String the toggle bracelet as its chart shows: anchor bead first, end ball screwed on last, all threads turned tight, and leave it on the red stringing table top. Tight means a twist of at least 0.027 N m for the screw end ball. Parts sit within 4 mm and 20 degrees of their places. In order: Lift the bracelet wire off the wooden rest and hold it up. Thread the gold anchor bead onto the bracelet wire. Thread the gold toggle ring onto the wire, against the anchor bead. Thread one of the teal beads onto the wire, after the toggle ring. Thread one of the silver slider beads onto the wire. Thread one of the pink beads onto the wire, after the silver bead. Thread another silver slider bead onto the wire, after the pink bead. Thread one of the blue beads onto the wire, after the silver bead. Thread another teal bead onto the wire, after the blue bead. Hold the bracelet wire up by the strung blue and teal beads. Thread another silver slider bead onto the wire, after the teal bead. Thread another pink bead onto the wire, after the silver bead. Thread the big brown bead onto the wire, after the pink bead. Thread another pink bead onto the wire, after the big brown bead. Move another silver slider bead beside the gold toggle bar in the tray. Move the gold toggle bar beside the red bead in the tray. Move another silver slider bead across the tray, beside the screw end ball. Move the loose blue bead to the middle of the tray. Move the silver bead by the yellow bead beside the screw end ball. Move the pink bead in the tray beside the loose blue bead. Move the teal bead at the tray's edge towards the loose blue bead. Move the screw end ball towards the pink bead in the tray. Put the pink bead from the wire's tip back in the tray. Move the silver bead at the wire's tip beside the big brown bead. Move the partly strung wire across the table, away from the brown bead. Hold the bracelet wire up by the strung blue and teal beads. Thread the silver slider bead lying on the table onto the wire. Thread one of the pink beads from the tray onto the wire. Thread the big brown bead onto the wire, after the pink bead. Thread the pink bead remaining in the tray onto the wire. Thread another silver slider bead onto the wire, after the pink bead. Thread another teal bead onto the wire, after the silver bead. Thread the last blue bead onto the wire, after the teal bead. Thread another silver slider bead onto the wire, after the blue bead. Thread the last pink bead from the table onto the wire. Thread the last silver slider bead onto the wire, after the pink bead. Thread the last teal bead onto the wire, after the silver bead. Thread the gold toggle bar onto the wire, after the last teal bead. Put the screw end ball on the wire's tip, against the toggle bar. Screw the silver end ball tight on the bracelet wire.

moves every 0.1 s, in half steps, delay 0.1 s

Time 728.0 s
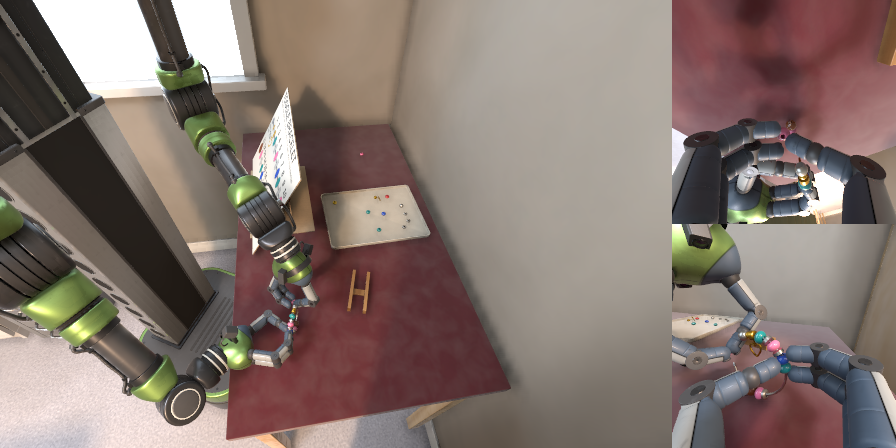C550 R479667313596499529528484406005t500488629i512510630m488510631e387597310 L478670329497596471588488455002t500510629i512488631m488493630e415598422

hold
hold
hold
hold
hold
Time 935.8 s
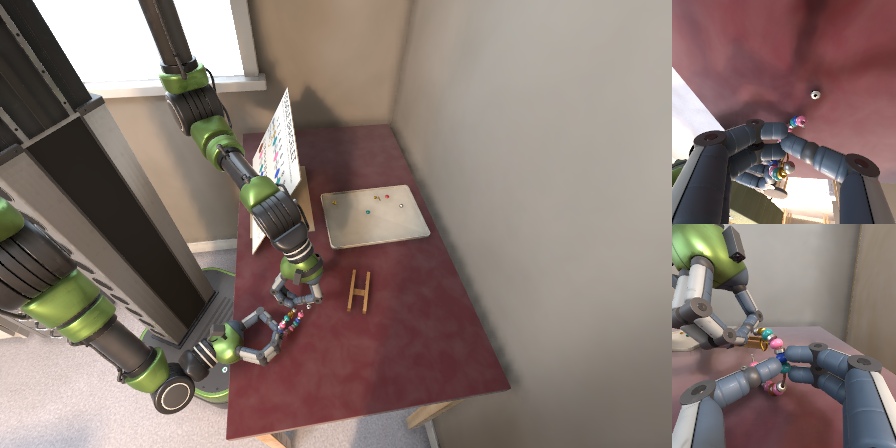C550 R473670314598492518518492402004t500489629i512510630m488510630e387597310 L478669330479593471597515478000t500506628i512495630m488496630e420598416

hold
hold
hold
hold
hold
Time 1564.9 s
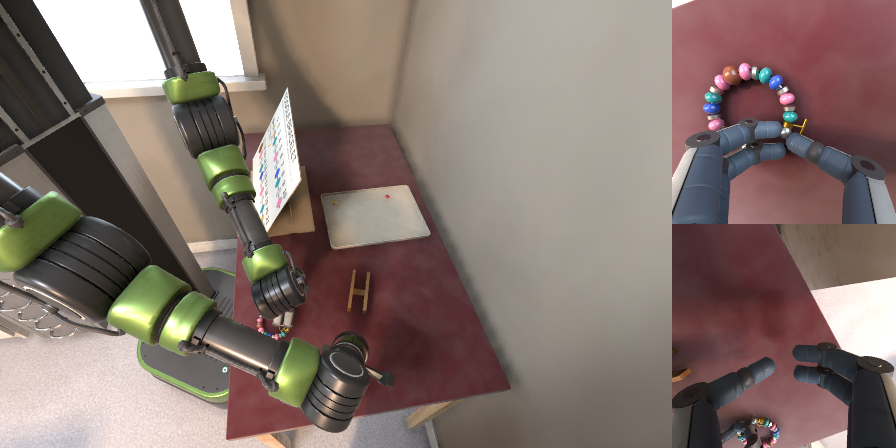C550 R507670291500600501468501405017t500483630i512517631m488516631e425584301 L474682331489599498520504598002t500511630i512489631m488495630e438587382

hold
hold
hold
hold
hold
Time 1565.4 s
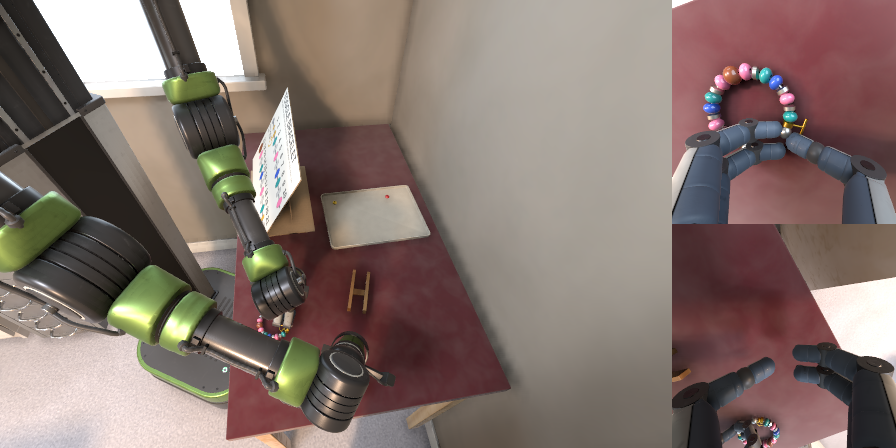C550 R507670291500600501468501405017t500483630i512517631m488516631e425584301 L474682331489599498520504598002t500511630i512489631m488495630e438587382

hold
L497500503
hold
L497498503
L495498504
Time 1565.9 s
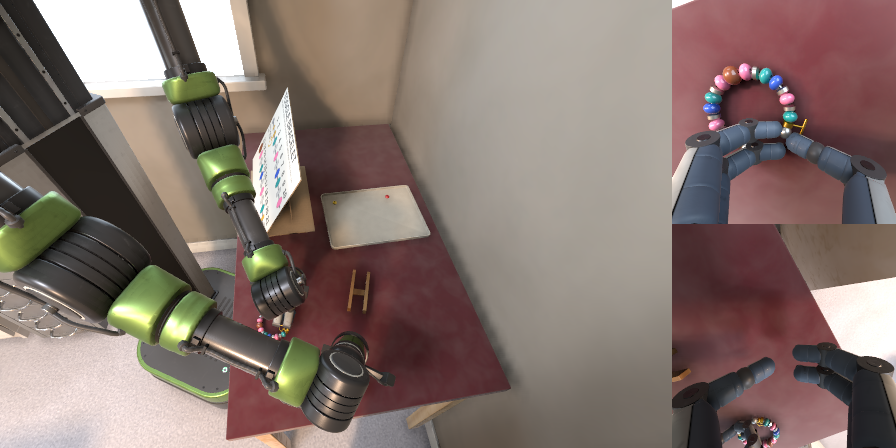C550 R507670291500600501468501405017t500483630i512517631m488516631e425584301 L474682331489599498520504598001t500511630i512489631m488495630e438587382

Lt500498498i500503498m500499500
hold
hold
L497498503
Li500504498
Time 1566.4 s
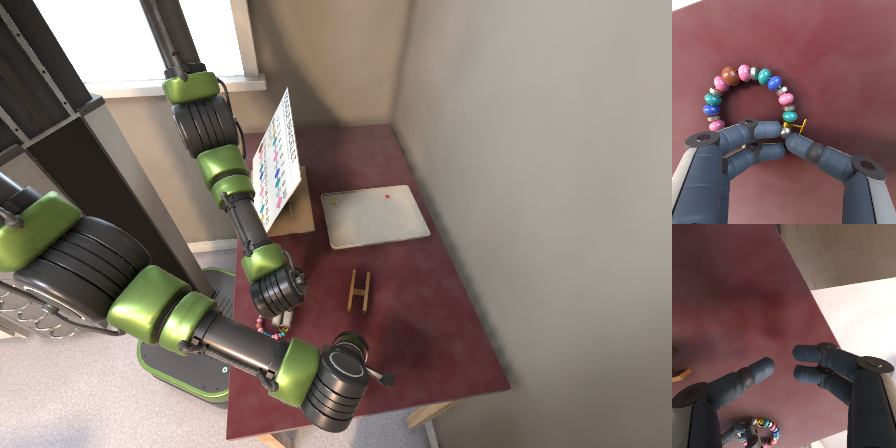C550 R507670291500600501468501405017t500483630i512517631m488516631e425584301 L474682331489599498520504598001t500510629i512489631m488494629e438587382

hold
hold
hold
hold
hold
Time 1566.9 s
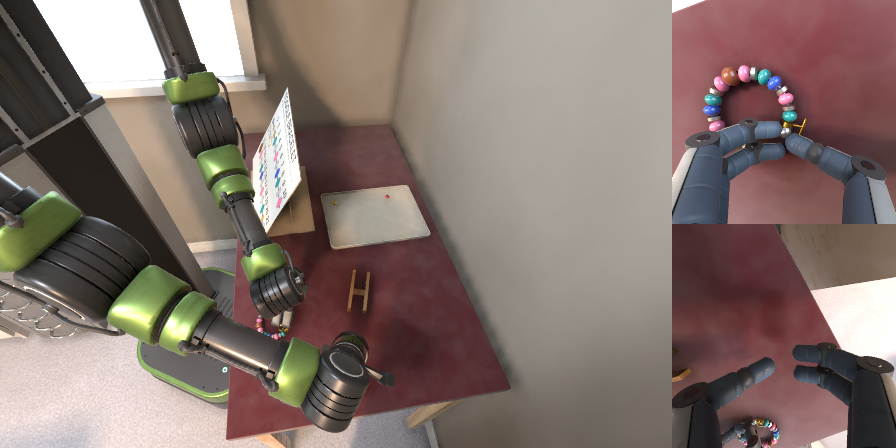C550 R507670291500600501468501405017t500483630i512517631m488516631e425584301 L474682331489599498520504598001t500510629i512489631m488494629e438587382

hold
hold
hold
hold
hold
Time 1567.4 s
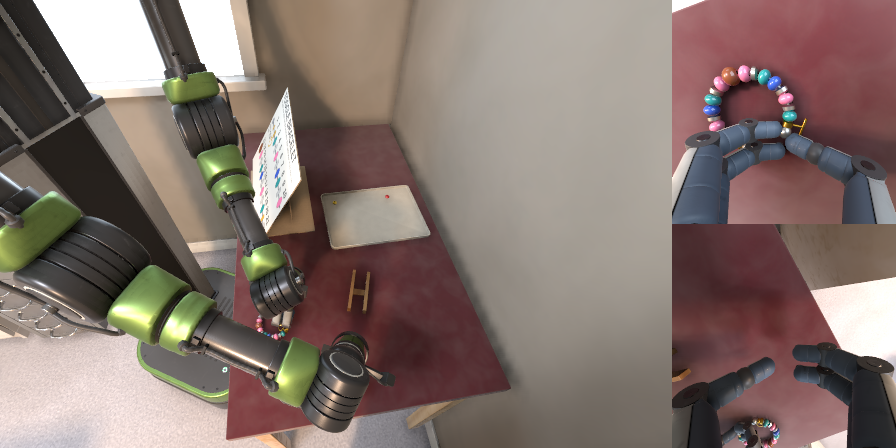C550 R507670291500600501468501405017t500483630i512517631m488516631e425584301 L474682331489599498520504598001t500510629i512489631m488494629e438587382

Lt500498500
hold
hold
hold
Lt500499500
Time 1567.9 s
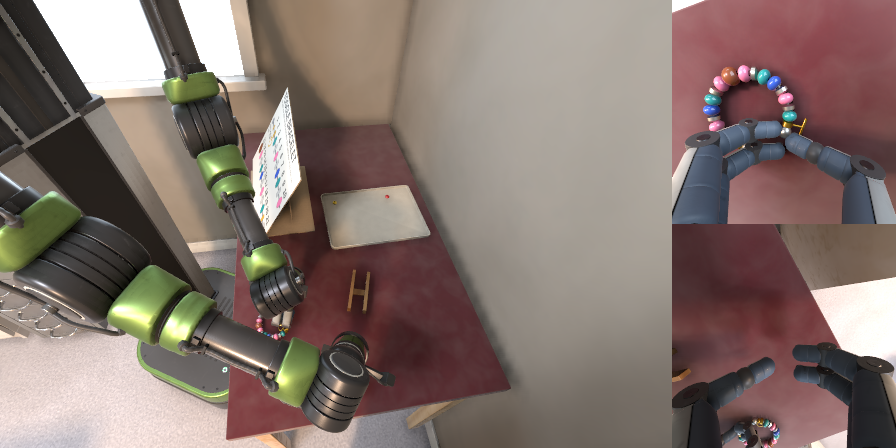C550 R507670291500600501468501405017t500483630i512517631m488516631e425584301 L474682331489599498520504598001t500510629i512489631m488494629e438587382

hold
hold
Lt500499499
hold
hold
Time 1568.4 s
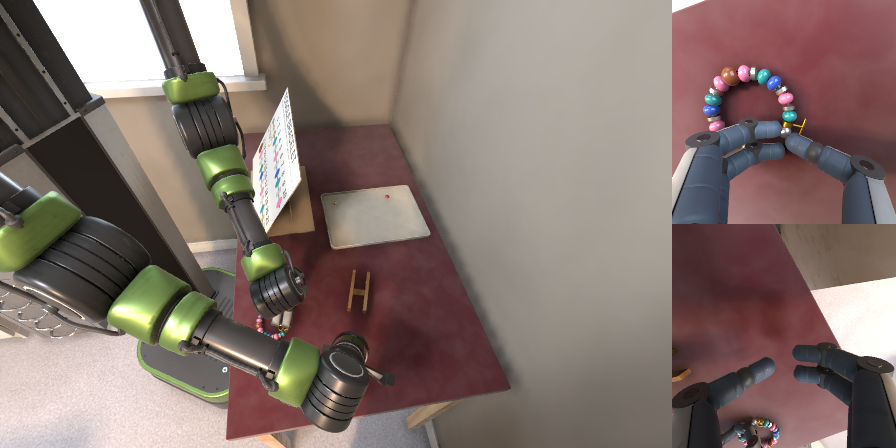C550 R507670291500600501468501405017t500483630i512517631m488516631e425584301 L474682331489599498520504598001t500510629i512489631m488494629e438587382

hold
hold
hold
hold
hold
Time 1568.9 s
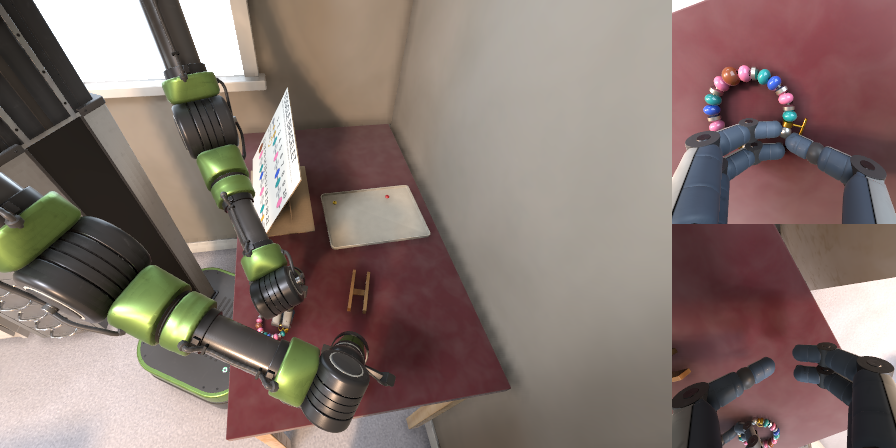C550 R507670291500600501468501405017t500483630i512517631m488516631e425584301 L474682331489599498520504598001t500510629i512489631m488494629e438587382

hold
hold
hold
hold
hold
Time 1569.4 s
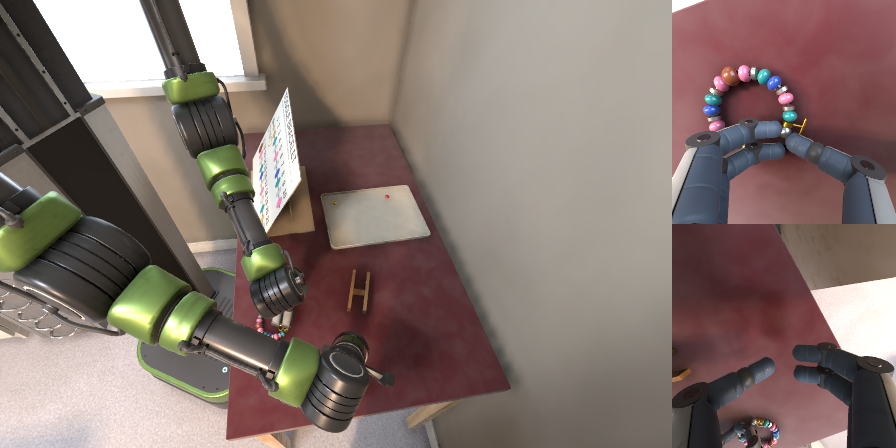C550 R507670291500600501468501405017t500483630i512517631m488516631e425584301 L474682331489599498520504598001t500510629i512489631m488494629e438587382

hold
hold
hold
hold
hold
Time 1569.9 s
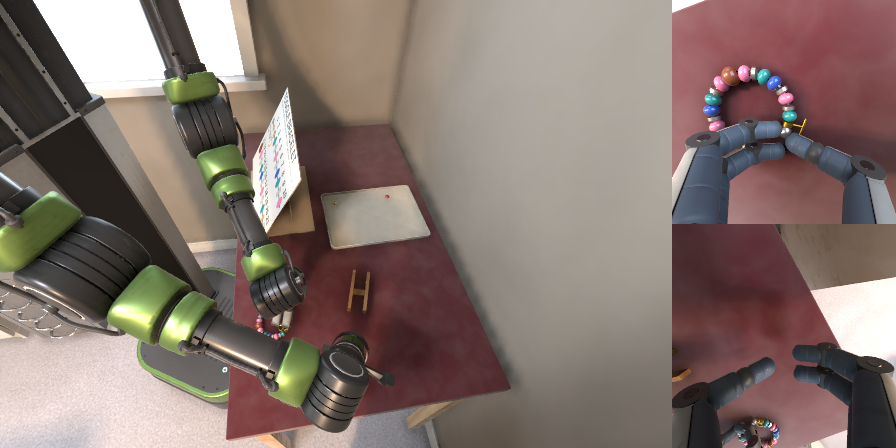C550 R507670291500600501468501405017t500483630i512517631m488516631e425584301 L474682331489599498520504598001t500510629i512489631m488494629e438587382

hold
hold
hold
hold
hold
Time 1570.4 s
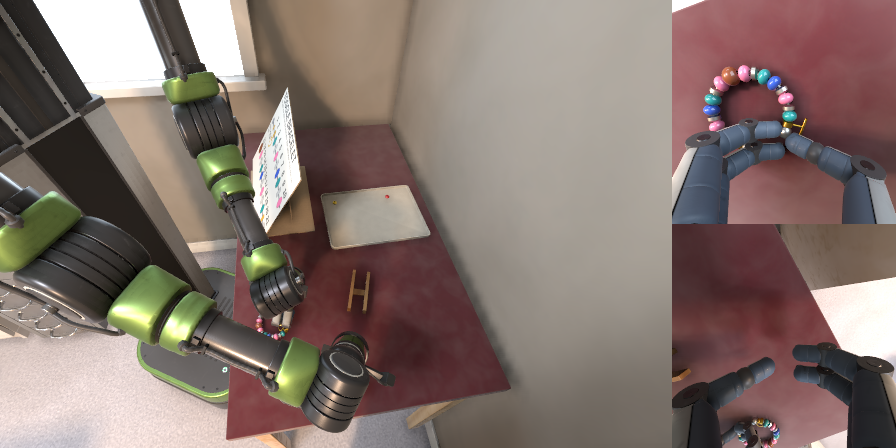C550 R507670291500600501468501405017t500483630i512517631m488516631e425584301 L474682331489599498520504598001t500510629i512489631m488494629e438587382

hold
hold
hold
hold
hold
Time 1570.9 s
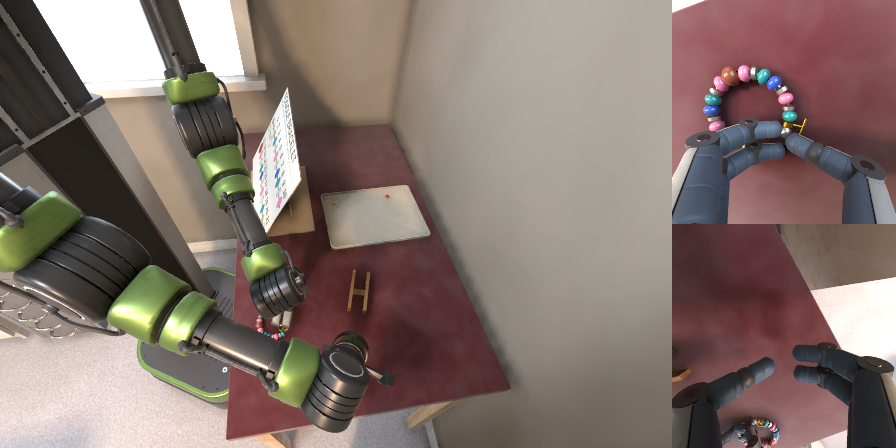C550 R507670291500600501468501405017t500483630i512517631m488516631e425584301 L474682331489599498520504598001t500510629i512489631m488494629e438587382

hold
hold
hold
hold
hold
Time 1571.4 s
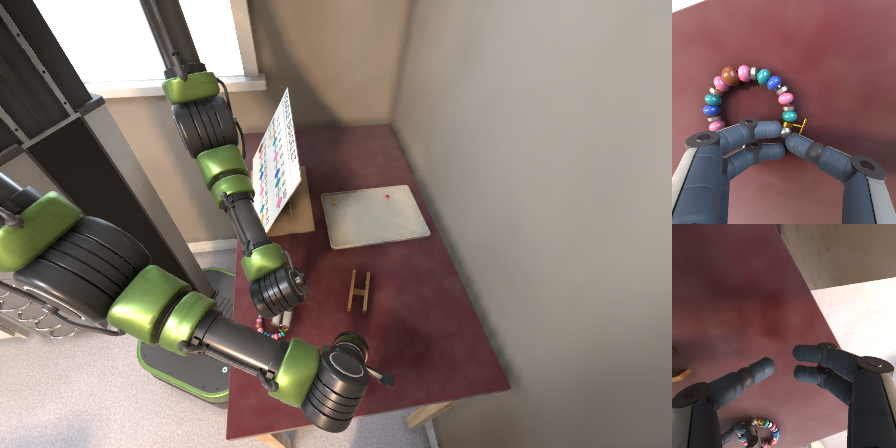C550 R507670291500600501468501405017t500483630i512517631m488516631e425584301 L474682331489599498520504598001t500510629i512489631m488494629e438587382

hold
hold
hold
hold
hold
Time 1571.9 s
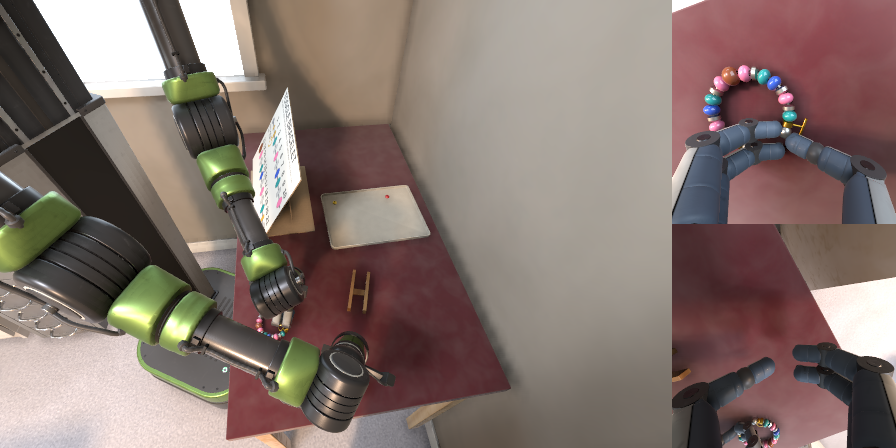C550 R507670291500600501468501405017t500483630i512517631m488516631e425584301 L474682331489599498520504598001t500510629i512489631m488494629e438587382

hold
hold
hold
hold
hold
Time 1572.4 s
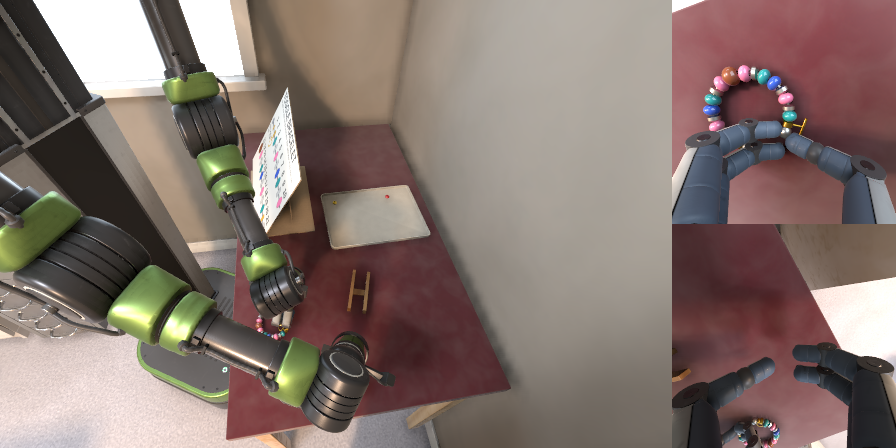C550 R507670291500600501468501405017t500483630i512517631m488516631e425584301 L474682331489599498520504598001t500510629i512489631m488494629e438587382

hold
hold
hold
hold
hold
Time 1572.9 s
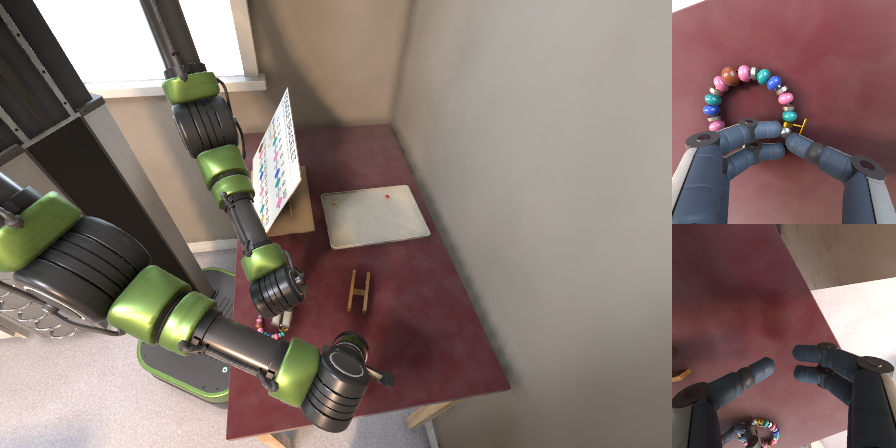C550 R507670291500600501468501405017t500483630i512517631m488516631e425584301 L474682331489599498520504598001t500510629i512489631m488494629e438587382

hold
hold
hold
hold
hold
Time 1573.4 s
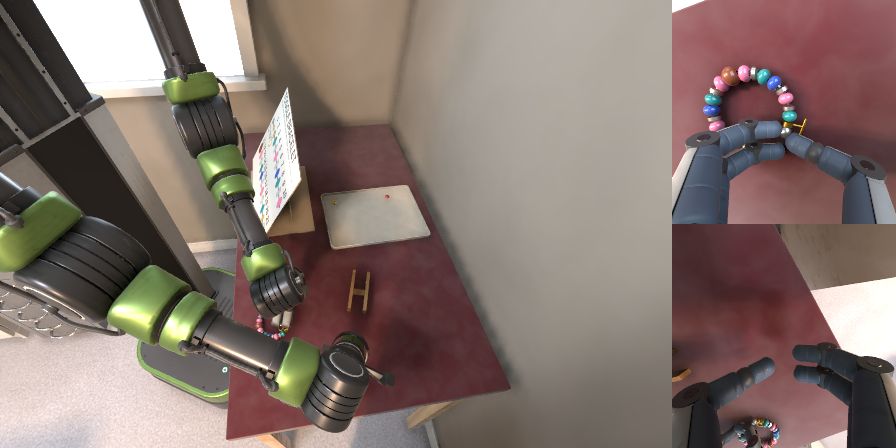C550 R507670291500600501468501405017t500483630i512517631m488516631e425584301 L474682331489599498520504598001t500510629i512489631m488494629e438587382

hold
hold
hold
hold
hold
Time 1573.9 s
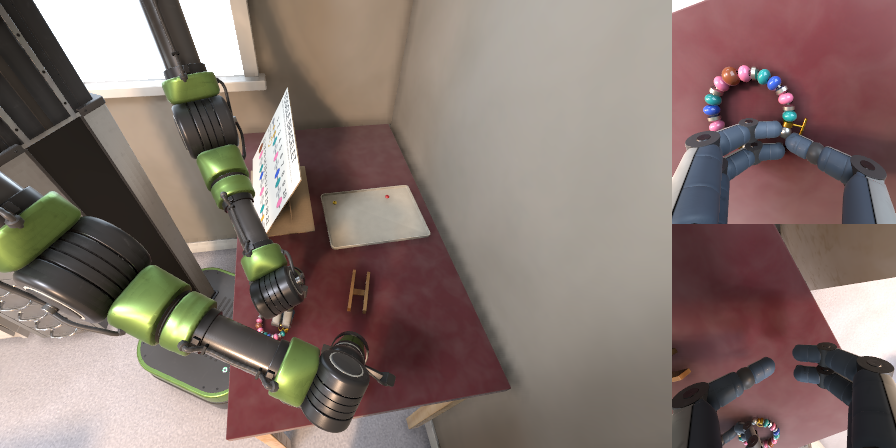C550 R507670291500600501468501405017t500483630i512517631m488516631e425584301 L474682331489599498520504598001t500510629i512489631m488494629e438587382

hold
hold
hold
hold
hold
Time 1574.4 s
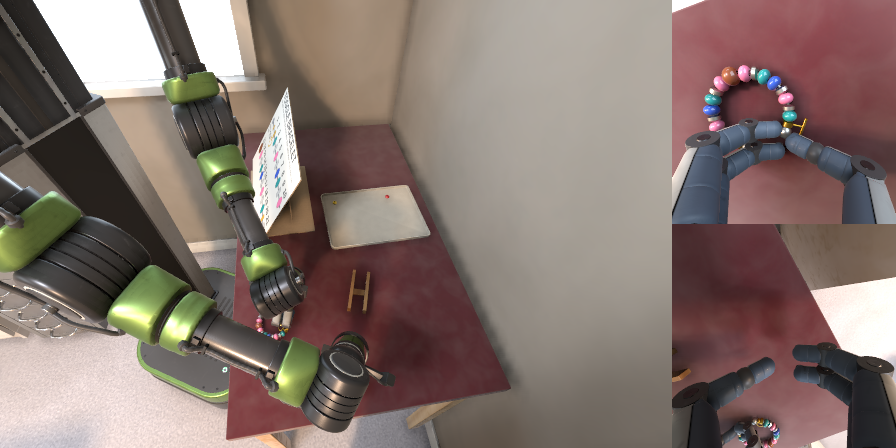C550 R507670291500600501468501405017t500483630i512517631m488516631e425584301 L474682331489599498520504598001t500510629i512489631m488494629e438587382

hold
hold
hold
hold
hold
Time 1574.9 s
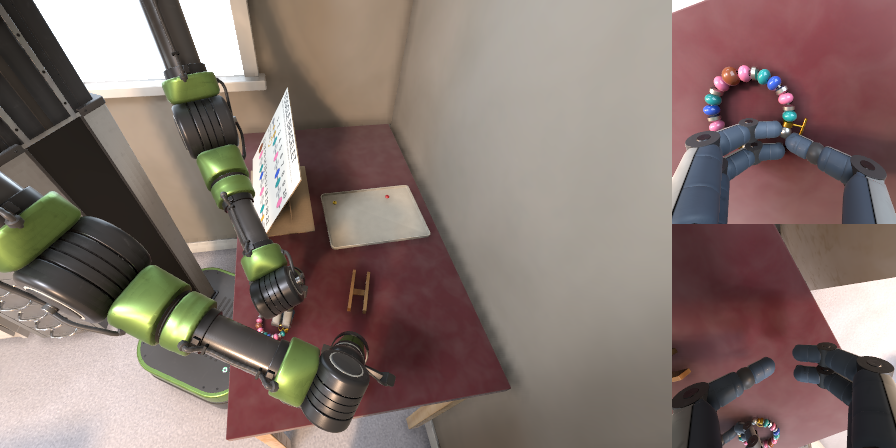C550 R507670291500600501468501405017t500483630i512517631m488516631e425584301 L474682331489599498520504598001t500510629i512489631m488494629e438587382

hold
hold
hold
hold
hold
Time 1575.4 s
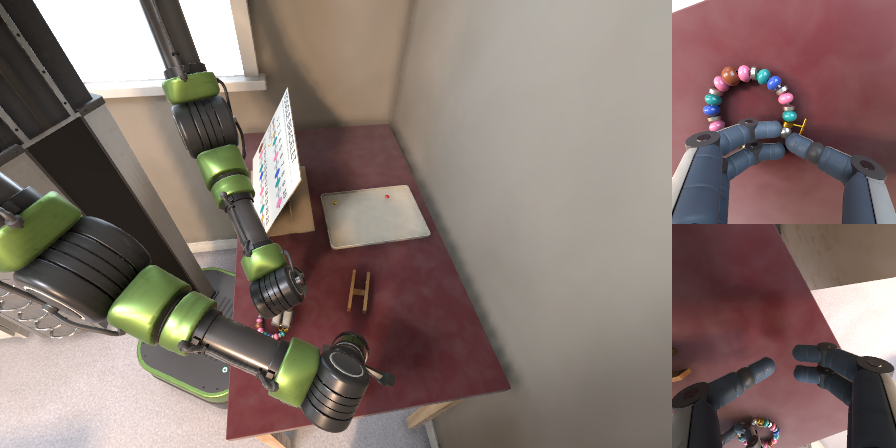C550 R507670291500600501468501405017t500483630i512517631m488516631e425584301 L474682331489599498520504598001t500510629i512489631m488494629e438587382

hold
hold
hold
hold
hold
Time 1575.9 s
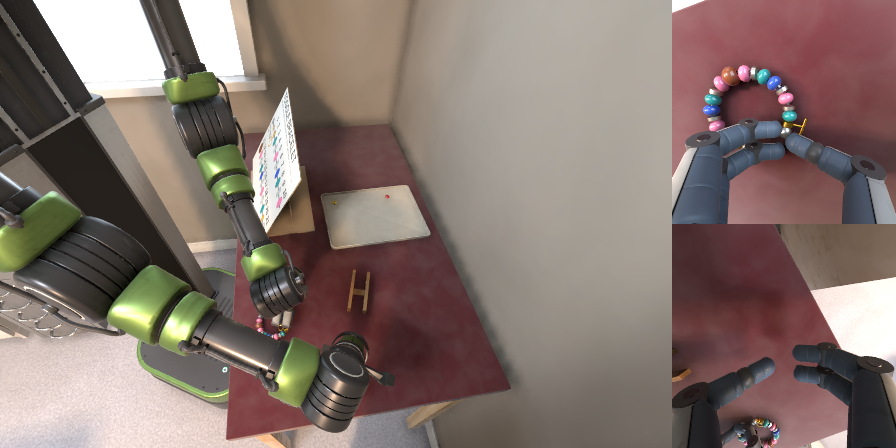C550 R507670291500600501468501405017t500483630i512517631m488516631e425584301 L474682331489599498520504598001t500510629i512489631m488494629e438587382

hold
hold
hold
hold
hold
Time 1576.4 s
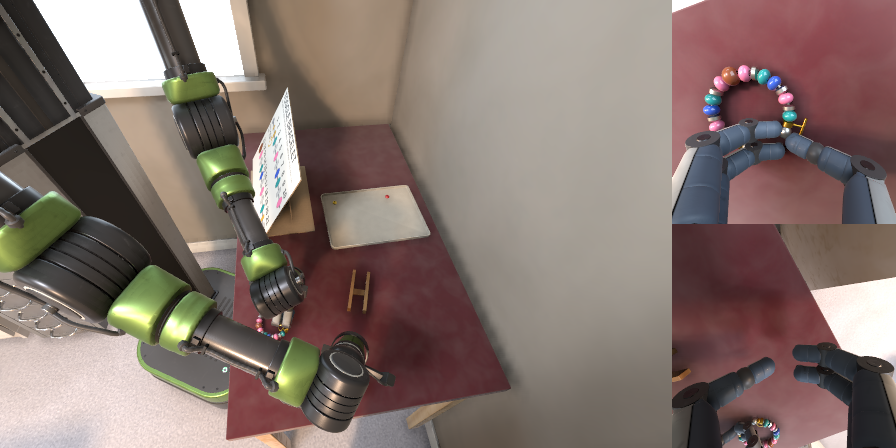C550 R507670291500600501468501405017t500483630i512517631m488516631e425584301 L474682331489599498520504598001t500510629i512489631m488494629e438587382

hold
hold
hold
hold
hold
hold
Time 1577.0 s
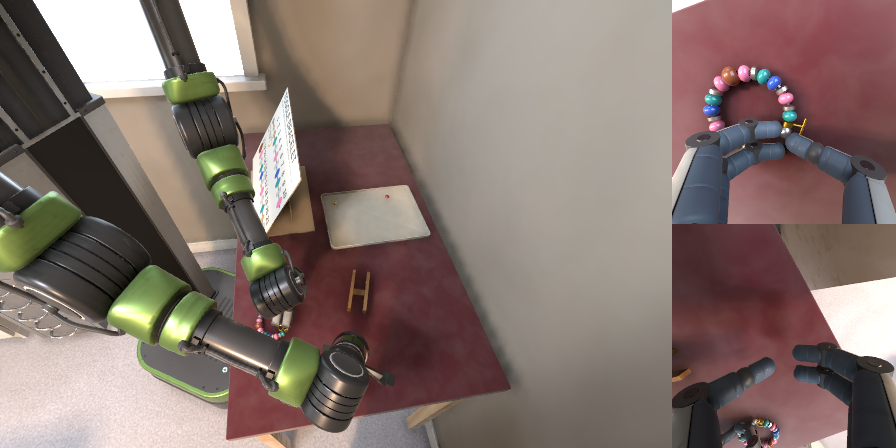C550 R507670291500600501468501405017t500483630i512517631m488516631e425584301 L474682331489599498520504598001t500510629i512489631m488494629e438587382

hold
hold
hold
L498500504497492505500
L498500504493486508500
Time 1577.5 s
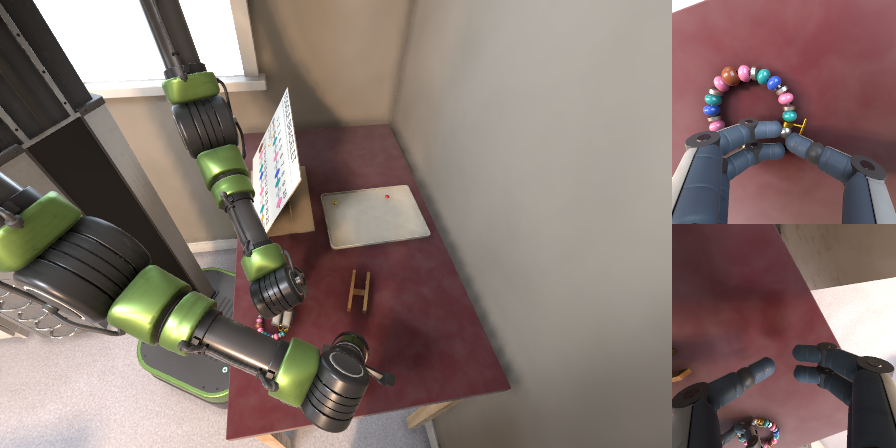C550 R507670291500600501468501405017t500483630i512517631m488516631e425584301 L474682331489599498520504598001t500510629i512489631m488494629e438587382

L499498506488486514500
L498498504485490517500
L498496504479496519500
L500496503475500520500
L498496504471502521500
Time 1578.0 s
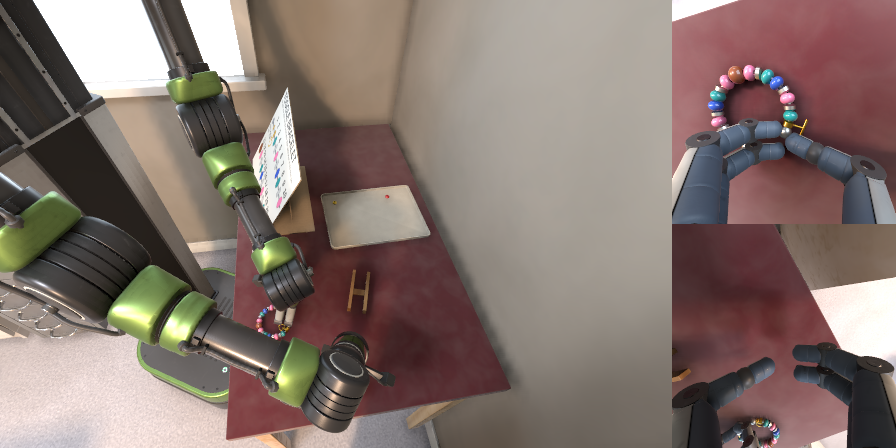C550 R507670291500600501468501405017t500483630i512517631m488516631e425584301 L473682331481598490512512598001t500510629i512490631m488494629e439588385

L498496504468502521500
L498496501467502519500
L497496503465502518500
L498496501466500515500
L497496503467500513500
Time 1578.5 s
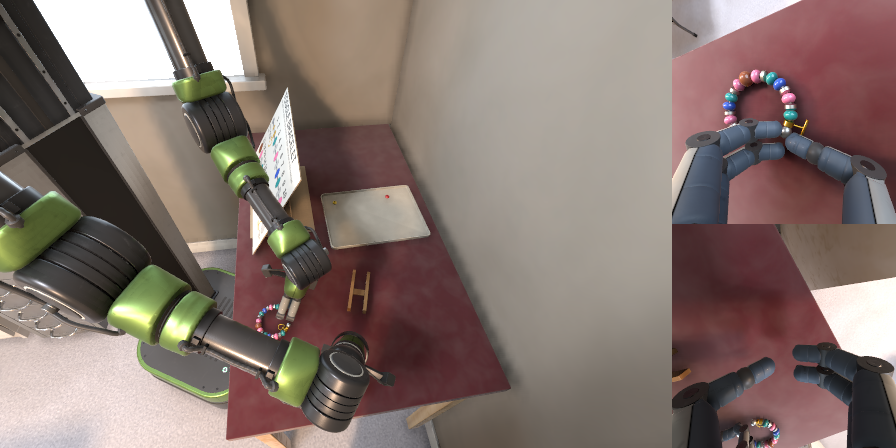C550 R507670291500600501468501405017t500483630i512517631m488516631e425584301 L473682331468591472511533594001t500510629i512490631m488494629e438591392

L497496503469500512500
L497496503473500511500
L498498501481500508500
hold
L498498501
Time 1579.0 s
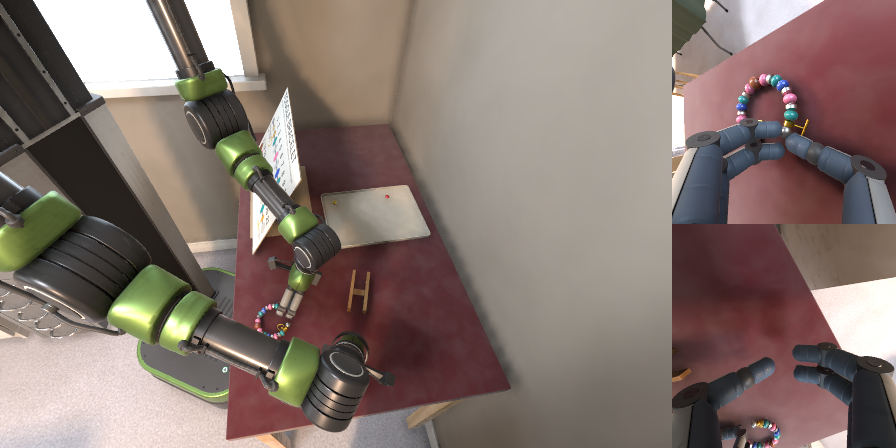C550 R507670291500600501468501405017t500483630i512517631m488516631e425584301 L472681331461581455507551586001t500510629i512490631m488494629e437593398

hold
hold
hold
hold
hold
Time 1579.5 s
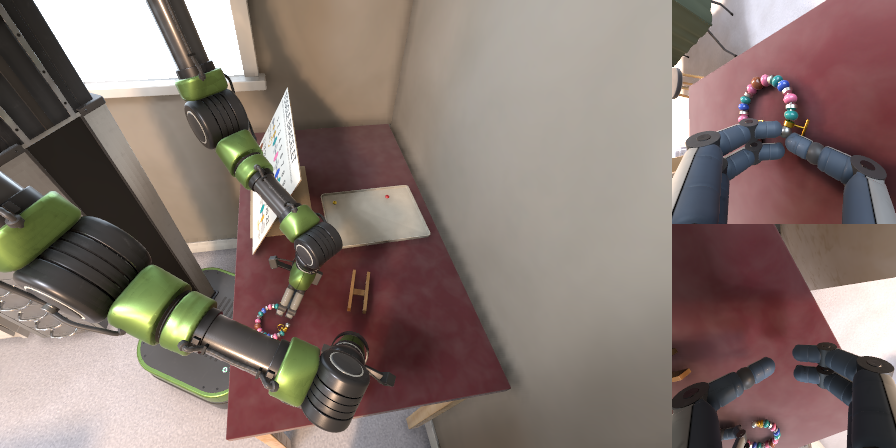C550 R507670291500600501468501405017t500483630i512517631m488516631e425584301 L472681331461579453507553585001t500510629i512490631m488494629e437593399

hold
hold
hold
hold
hold
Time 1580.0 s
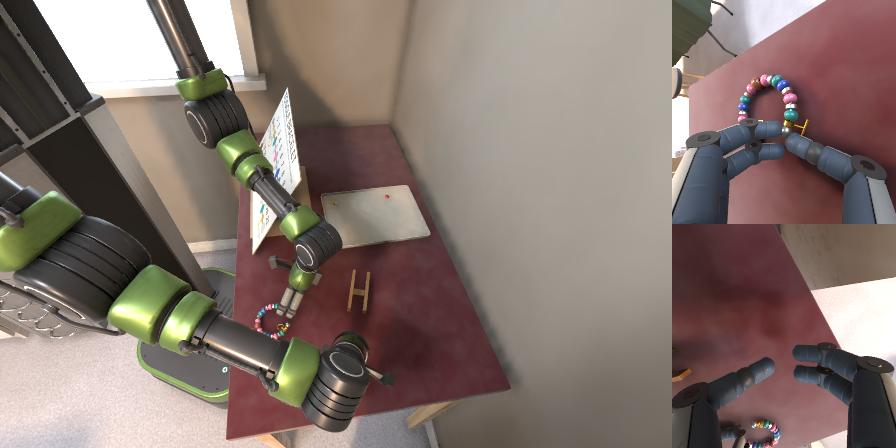C550 R507670291500600501468501405017t500483630i512517631m488516631e425584301 L472681331461579454507553585001t500510629i512490631m488494629e437593399

hold
hold
hold
hold
hold
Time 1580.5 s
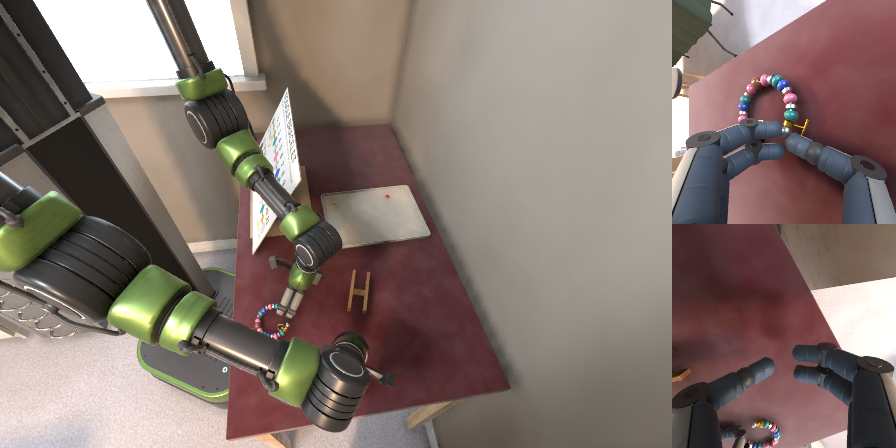C550 R507670291500600501468501405017t500483630i512517631m488516631e425584301 L472681331461579454507553585001t500510629i512490631m488494629e437593399

hold
hold
hold
L498500501
L498502501i500503498
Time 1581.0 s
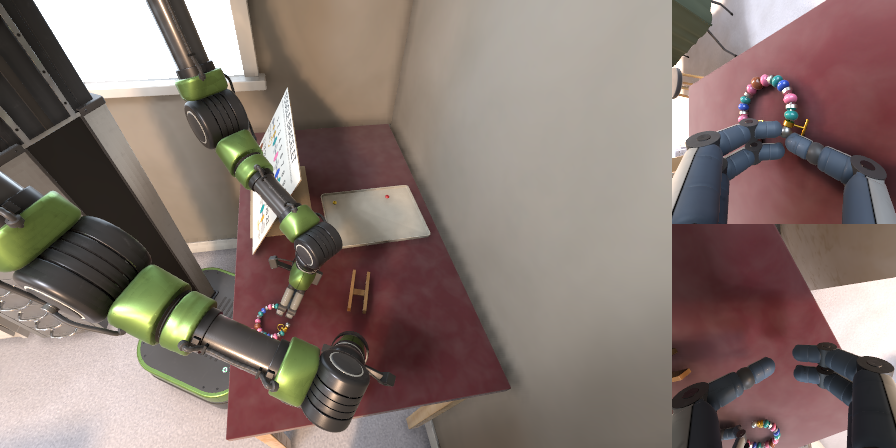C550 R507670291500600501468501405017t500483630i512517631m488516631e425584301 L472681331461579454507553585001t500510629i512490631m488494629e437593399

Lt500499500i500501499
Lt500501500i500499500m500499500
L498500501t500503500i500498500m500497500
Lt500505500i500497500m500496500
Lt500506501i500495500m500495500
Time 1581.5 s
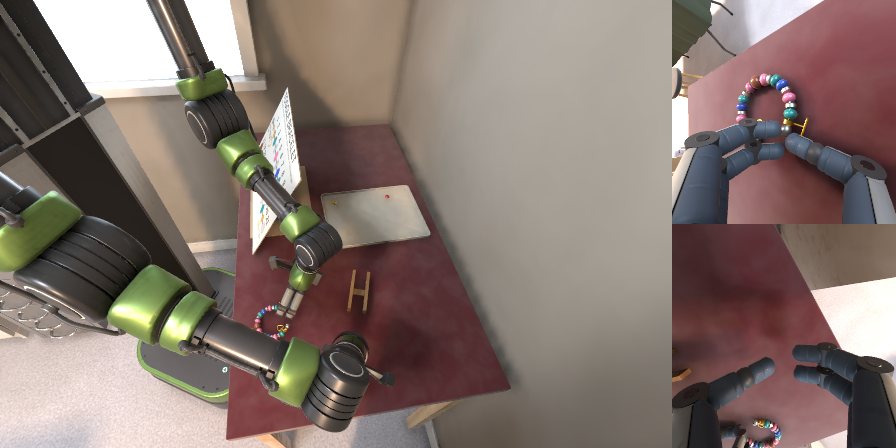C550 R507670291500600501468501405017t500483630i512517631m488516631e425584301 L472681331461579454507553585002t500510628i512489631m488493629e437593398

Lt500507502m500493501
L498500501t500507502
Lt500507502i500499499
Lt500508502i500500499
Lt500508503
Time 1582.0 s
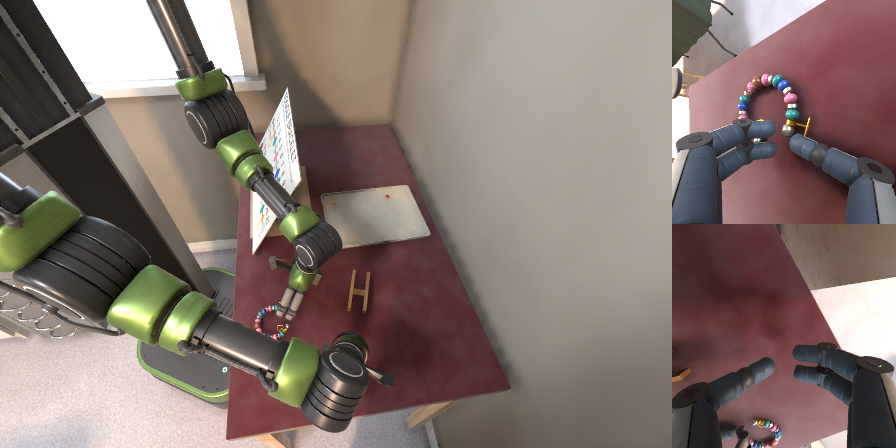C550 R507670291500600501468501405017t500483630i512517631m488516631e425584301 L472681330461579454507553585012t500514628i512484631m488486630e437593398

L498500501m500499500
L498500501t500508504
hold
L500500503502500499500
L501498504507500497500t500507504
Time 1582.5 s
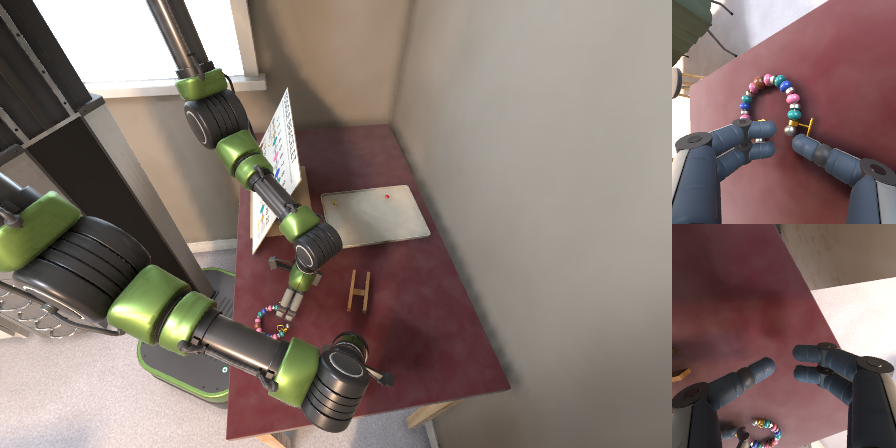C550 R507670291500600501468501405017t500483630i512517631m488516631e425584300 L472681330461580454507553585015t500517628i512484630m488484630e437593398

L501494504517500492500t500507504
L500490503527500489500
L498486501536500484500
L497486500540500483500
L497486497540500483500t500500501
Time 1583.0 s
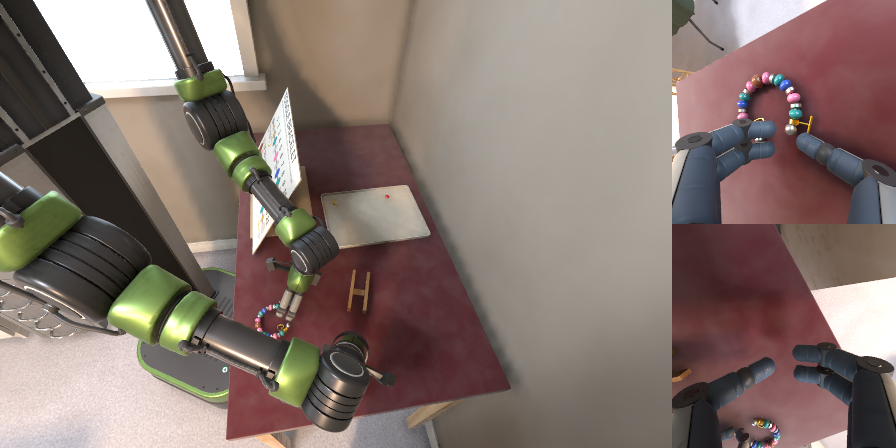C550 R507670291500600501468501405017t500483630i512517631m488516631e425584301 L473680331465586463509542590021t500522632i512484630m488484630e437592396

L497490500530500486500t500495498
L499492498t500494497
Lt500495497
hold
hold
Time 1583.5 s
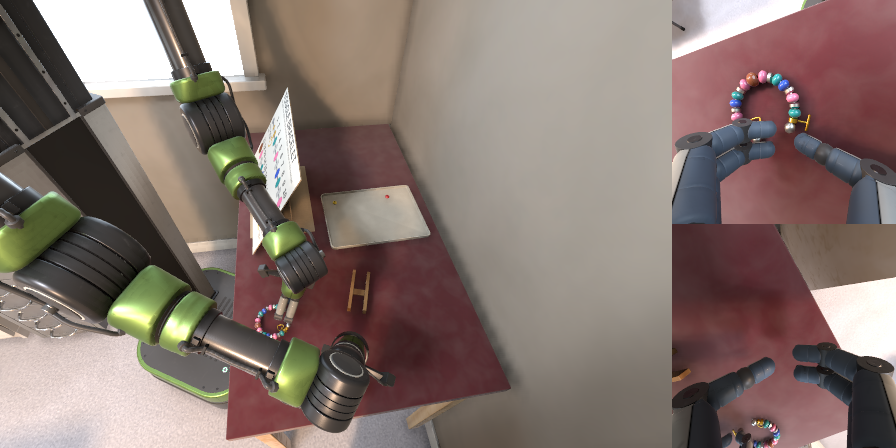C550 R507670291500600501468501405017t500483630i512517631m488516631e425584301 L473678331472594480512524596017t500518630i512484630m488484630e438590390

L501498504504506492500t500499500
L503500507506512485500
L503500510510518477500
L504500512510522474500
L503500513512522473500
